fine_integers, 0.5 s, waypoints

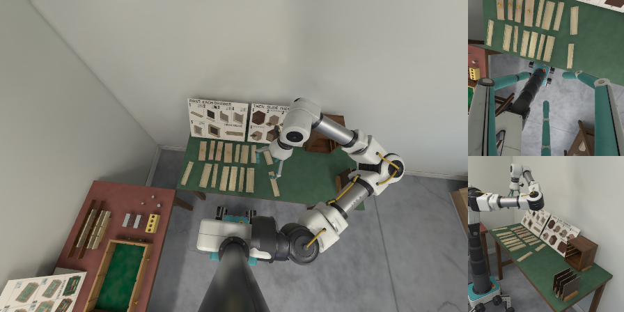R 314 -121 465, -6 10 -99, -27 -96 -8, 82, tips 0 -48 200, 41 24 200, -41 24 200. Base. Camera 36 -2 1182, 40 5 -92, 12 -99 0
31355,-12093,46472,-30197,4146,1167,8170,0,-4756,19979,4067,2375,19976,-4067,2375,19975,0,0,0

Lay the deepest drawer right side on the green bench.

39814,655,35975,-31103,1708,471,8225,0,-4777,19980,4092,2399,19978,-4092,2399,19978,-5,7,0
